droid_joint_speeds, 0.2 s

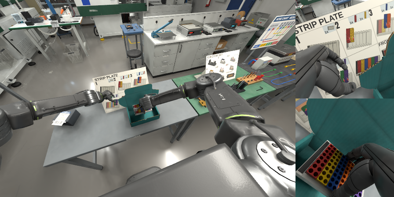R joints 75 36 -112 99 28 -57 93, 534 -124 124, 0 0 -100, 100 0 0, 81, tips 12 -9 104, 17 86 105, 4 86 105, -10 85 103, -23 81 89. L joints 87 29 -118 84 46 -25 99, 618 55 199, 0 -46 -89, -100 0 0, 18, tips 13 -18 104, 13 -61 105, 5 -36 62, -9 -34 55, -17 -33 50. Torso joints 912. Base. Head -19 50. Camera 128 -25 728, 60 -21 -77, -33 -95 0

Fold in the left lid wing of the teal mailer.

[-0.19, -0.10, -0.04, -0.29, -0.15, 0.16, 0.10, 0.17, 0.000, 0.000, 0.000, 0.000, 0.000, 0.000, 0.000, 0.000, 0.000, 0.000, 0.000, 0.000, 0.000, 0.000, 0.000, -0.28, -0.39, 0.01, -0.40, -0.12, -0.08, 0.01, 0.78, 0.000, 0.000, 0.000, 0.000, 0.000, 0.000, 0.000, 0.000, 0.000, 0.000, 0.000, 0.000, 0.000, 0.000, 0.000, -0.001, 0.000, 0.000, 0.00, 0.00, 0.00]
